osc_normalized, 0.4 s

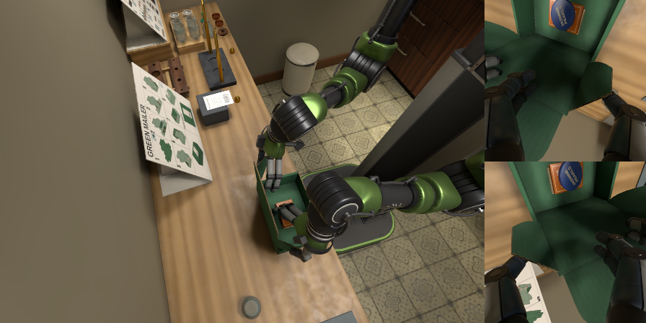R 514 15 974, 28 34 -90, 3 93 36, 92, tips 0 -56 145, 12 53 147, -12 52 146. L 508 185 973, 30 -32 -90, -11 93 -36, 91, tips 0 56 145, 12 -53 147, -12 -52 147. Base. Camera 629 297 1619, -9 -47 -88, -97 25 -4

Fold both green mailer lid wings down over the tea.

[-0.013, -0.002, 0.071, 0.539, 0.025, -0.089, -0.24, 0.000, 0.007, 0.001, 0.000, 0.000, 0.000, 0.000, 0.000, 0.000, -0.011, -0.007, 0.074, -0.548, -0.025, 0.092, -0.42, 0.000, -0.008, 0.004, 0.000, 0.000, 0.000, 0.000, 0.000, 0.000, 0.000, 0.000, 0.000]
